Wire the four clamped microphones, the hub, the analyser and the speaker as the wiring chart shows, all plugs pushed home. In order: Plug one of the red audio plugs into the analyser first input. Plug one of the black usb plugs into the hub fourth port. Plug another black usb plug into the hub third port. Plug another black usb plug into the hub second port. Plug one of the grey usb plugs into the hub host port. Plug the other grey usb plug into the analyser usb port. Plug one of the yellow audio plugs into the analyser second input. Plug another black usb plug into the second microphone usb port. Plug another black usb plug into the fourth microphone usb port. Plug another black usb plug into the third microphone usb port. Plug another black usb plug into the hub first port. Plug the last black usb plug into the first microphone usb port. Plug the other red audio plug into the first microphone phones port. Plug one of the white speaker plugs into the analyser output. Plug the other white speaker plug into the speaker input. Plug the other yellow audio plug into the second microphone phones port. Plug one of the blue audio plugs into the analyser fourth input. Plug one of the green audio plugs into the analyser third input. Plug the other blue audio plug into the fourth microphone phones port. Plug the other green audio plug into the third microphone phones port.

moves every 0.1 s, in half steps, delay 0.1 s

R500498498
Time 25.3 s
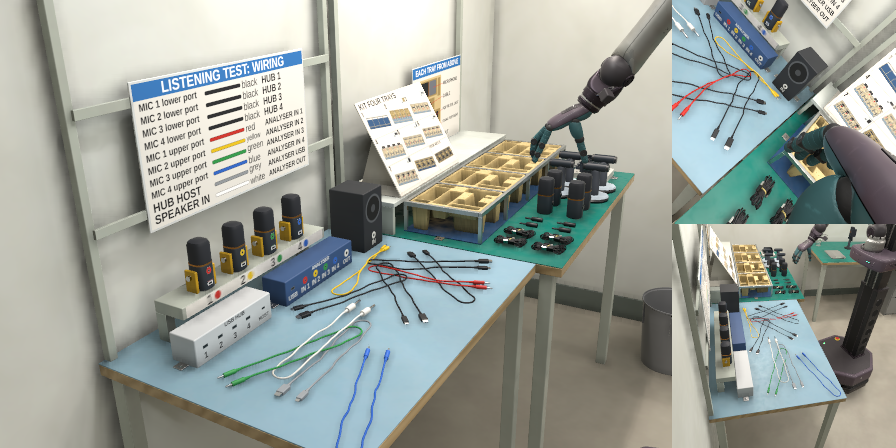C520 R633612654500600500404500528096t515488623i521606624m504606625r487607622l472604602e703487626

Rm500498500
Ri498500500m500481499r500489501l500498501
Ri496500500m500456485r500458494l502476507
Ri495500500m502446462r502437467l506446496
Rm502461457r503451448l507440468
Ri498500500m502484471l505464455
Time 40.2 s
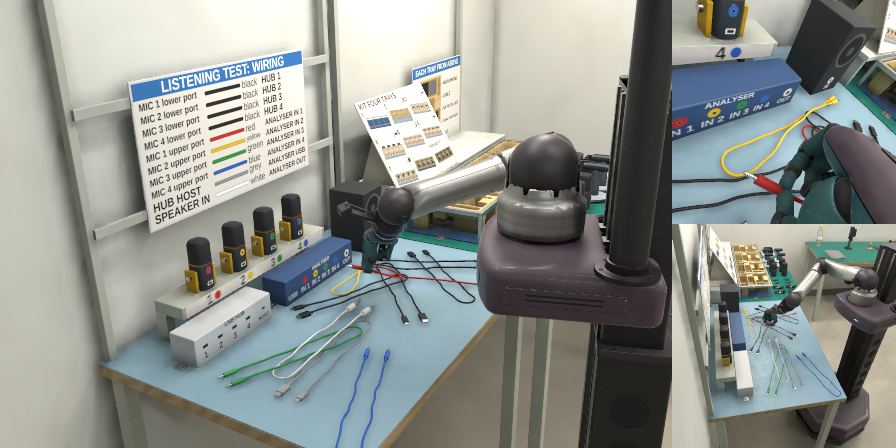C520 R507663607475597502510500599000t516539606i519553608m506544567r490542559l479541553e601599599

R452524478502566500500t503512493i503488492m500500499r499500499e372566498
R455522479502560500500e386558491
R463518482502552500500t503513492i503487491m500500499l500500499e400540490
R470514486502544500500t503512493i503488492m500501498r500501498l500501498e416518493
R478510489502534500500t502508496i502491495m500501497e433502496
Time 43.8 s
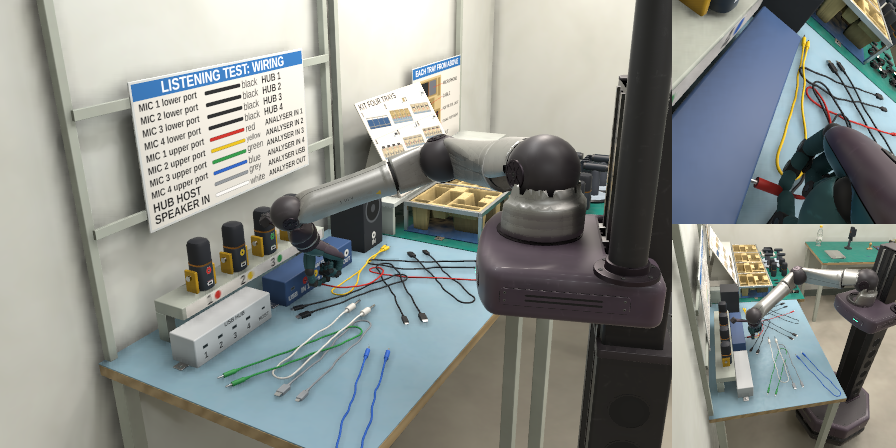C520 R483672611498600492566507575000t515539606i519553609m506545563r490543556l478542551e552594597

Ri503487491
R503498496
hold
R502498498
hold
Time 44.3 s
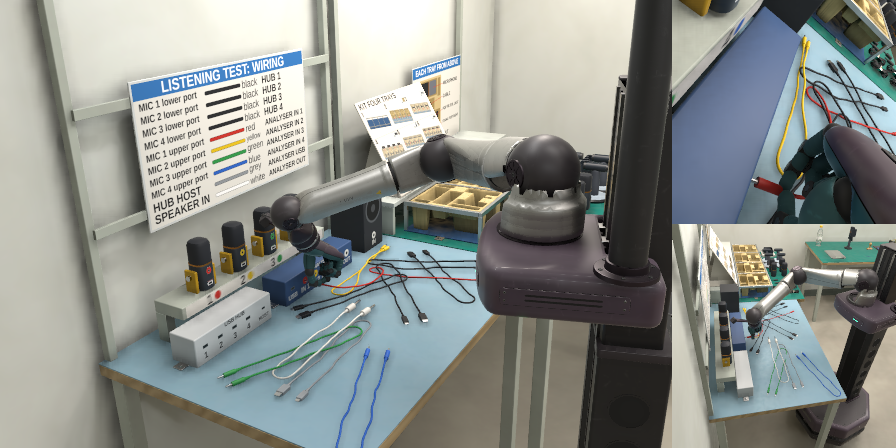C520 R483672611498600492566507575000t515539606i519553609m506545563r490543556l478542551e553593597

R503498496t503509495i502490493m500500499r500500499
R505498495i502491494
R512498492
R517498489t503509495
R519498488
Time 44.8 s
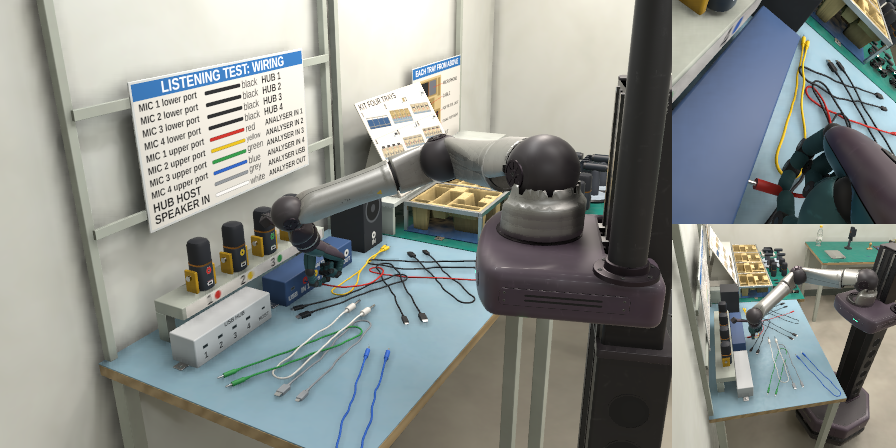C520 R484672610498600492566507575000t515539606i520553609m506545562r490543556l478542551e553593598

hold
hold
hold
R502498498
hold
hold
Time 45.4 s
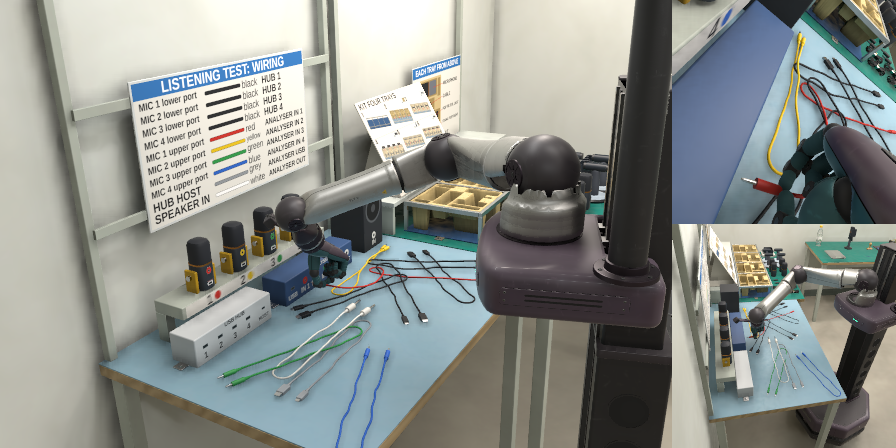C520 R486672609498600492566507575000t515539606i519553609m506545562r490543556l478542551e555593598

hold
R500498498503504496500
R500498498507510495500
R498498498511512496500
R499498496513514495500e471494490
R499498496511514496500e471486492
R500498498511512496500
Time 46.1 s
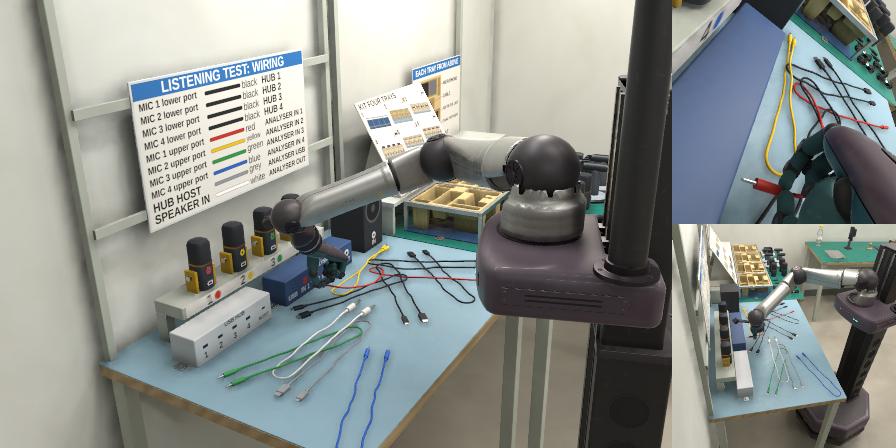C520 R486672609500600497570502572000t515539606i519553609m506545562r490543556l478542551e552593597

R500498498
hold
hold
hold
hold
R498498502
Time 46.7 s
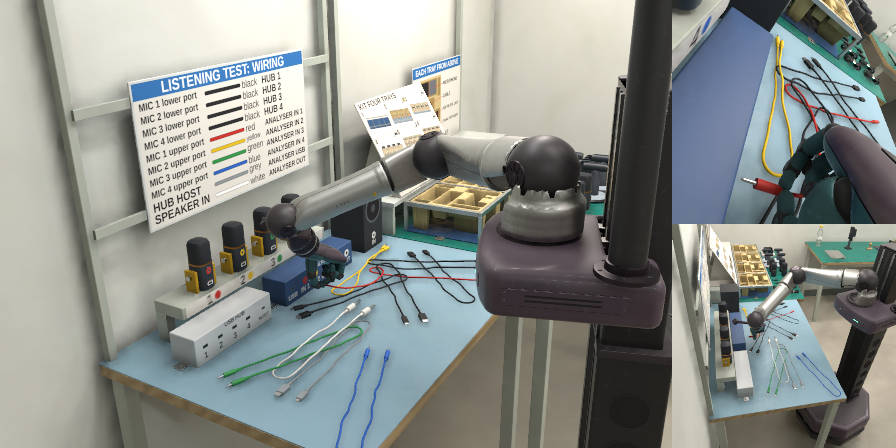C520 R486672609502600502574498568000t515539606i519553609m506545562r490543556l478542551e549591596

R495498503498502498500
R493498505
R491498504
R491498504500500500500
R493498505
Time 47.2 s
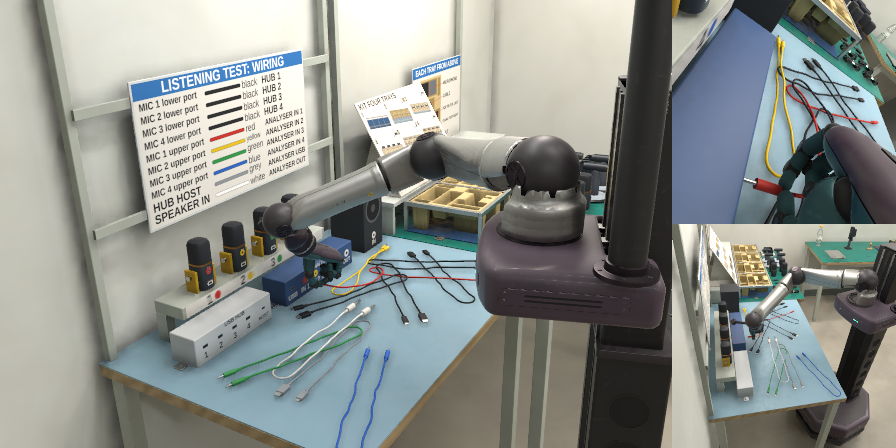C520 R484672610503600501574497567000t515539606i519553609m506545562r490543556l478542551e547592596

R493498505
R493498505
R493498505
R493498505
hold
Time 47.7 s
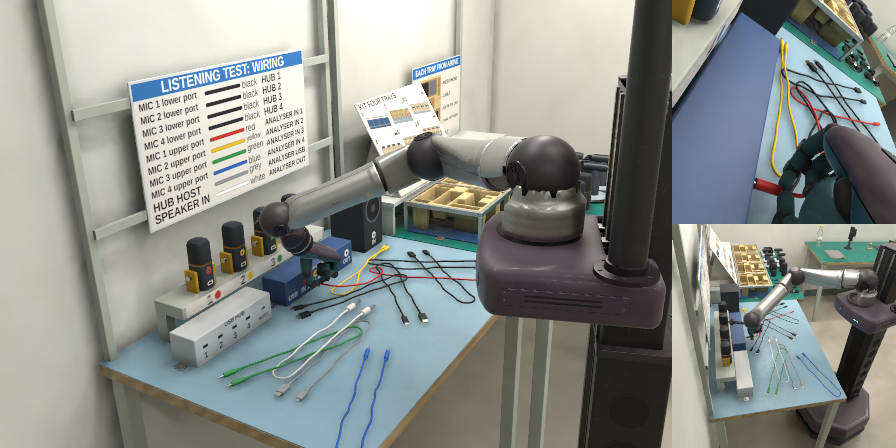C520 R483672611503600501574497567000t515539606i519553609m506545562r490543556l478542551e546591595

Rt504511494i502489493m500500501
Rt504512493i502487492
R502498498t504515491i503485489
hold
hold
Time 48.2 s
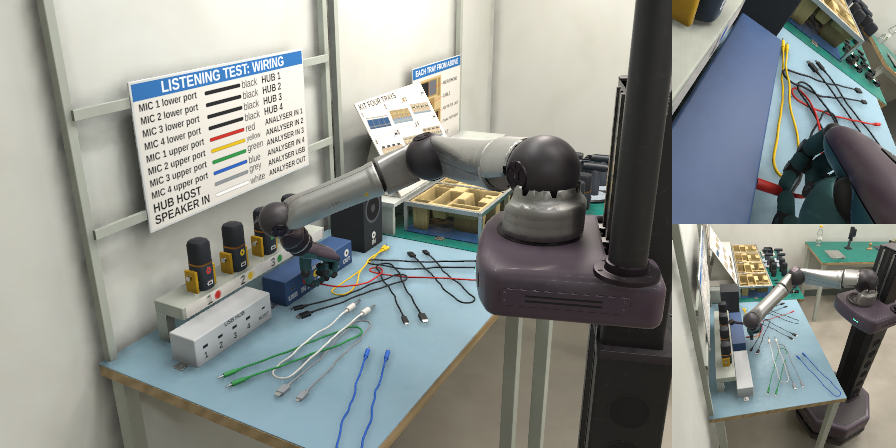C520 R482672611503600501574497567000t515539606i519553609m506545563r490543556l478542551e545592595

hold
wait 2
R500498500t504511494i502489493m500500499r500501499l500501499
R498500502t504509495i502491494l500501500
R495500503500502500500
R491500504502506500500t504511494i503489493r500500501
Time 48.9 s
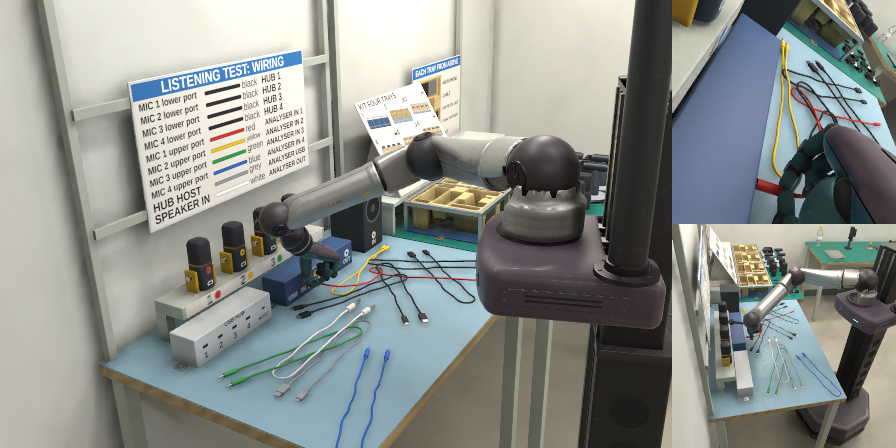C520 R482672611503600501574497567000t515539606i519553609m506545562r490544555l478542550e545592595

R489498506502510500500t504512493i503487491m500500501l501499500
R489498506502512498500t504514492i503486490
R489496506502512498500t505516490i504484488
R489496506t506517489i504483487
R486498507t506518488i504482486
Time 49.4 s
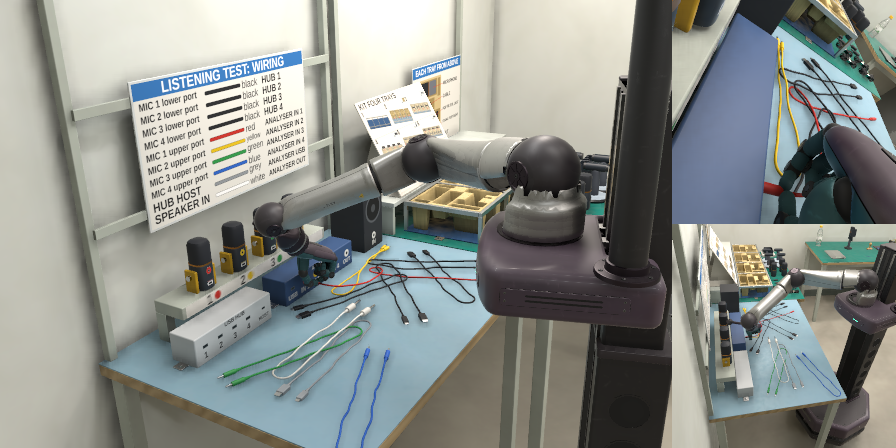C520 R481672612504600502578496562000t514540606i519553609m506545563r490544556l478542550e542592593

R486498507
R486498507
hold
hold
hold
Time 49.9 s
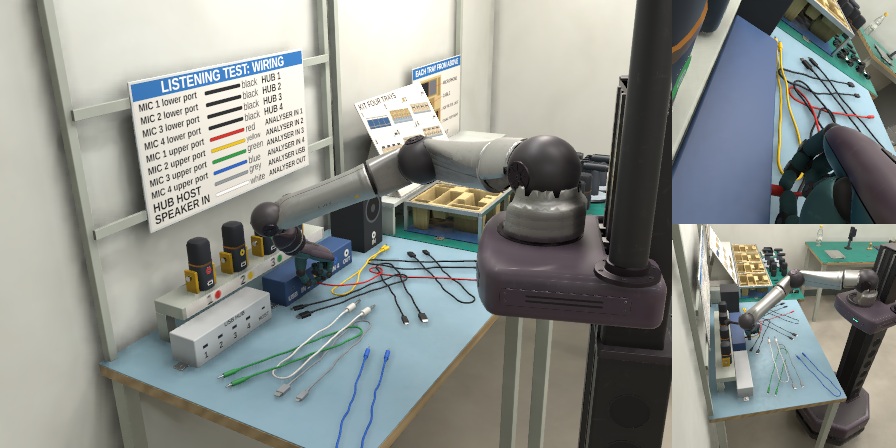C520 R480672613504600502579496561000t513540606i519553609m506545563r490544556l478542550e541593592

R496498501
R500498498i504482487
Rt506512492i503488491m500500502r500499502l500499501
Rt505501499i501500496m500499504r500498506l501498505
Rt503493501i499508499m500497508l501497506
Rt504491502i499509500m500499508l501499507
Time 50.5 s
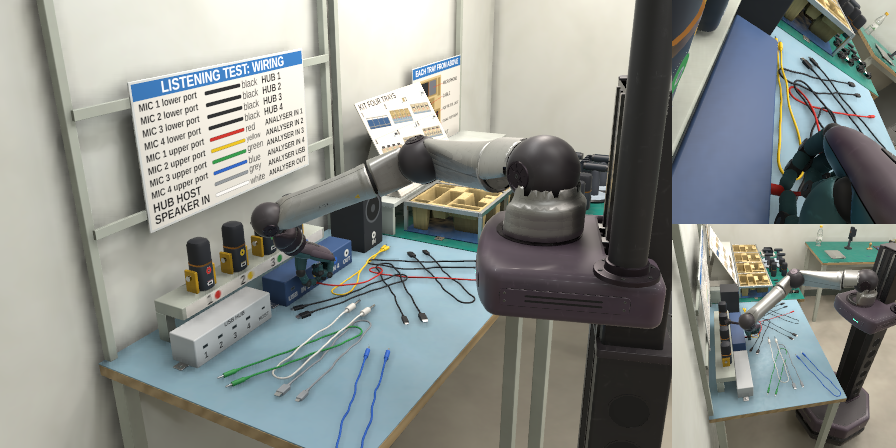C520 R480672612504600502579496561000t514539606i519556607m506543567r490542561l479539555e541592593

R500496500t505490502i499508500m500500506r500500502l500500504
Rt502496500i499503500m500501503r500500502l500500503
Rt500500499m500500502r500500502
R502498498500496502500i500499500r500500502
R505500497506482509500
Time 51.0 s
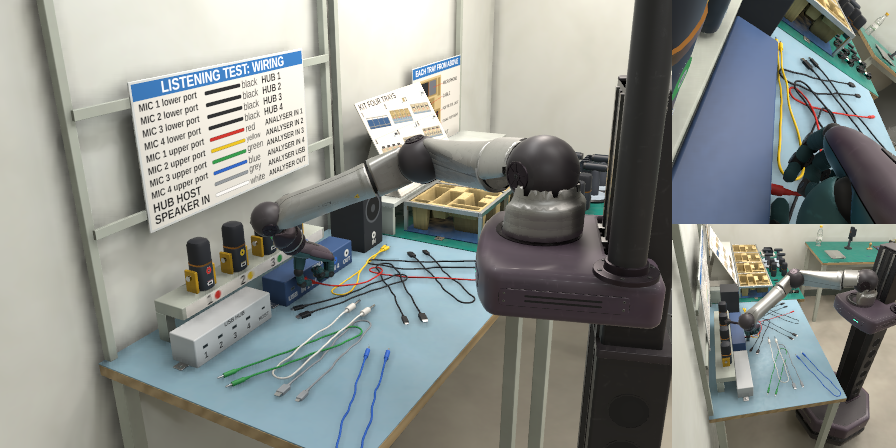C520 R480672613504600502579496561007t518531607i518563608m507543574r490542564l479539560e541592593

R509502494511464517500r500499501
R514504493515450526500r500499501
R516504491515444528500
R512502490510458520500
R508500491t500504500i501495500
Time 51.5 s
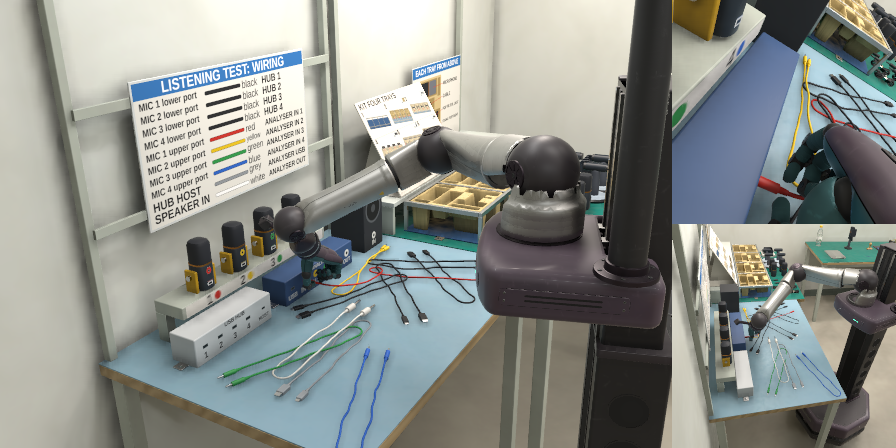C520 R481673612487599509557500582006t518532607i518563608m507543574r490541566l479539560e554588599

hold
Rt500504500i500495500
Ri500495500
Ri500495500
Rt500502500i500499500
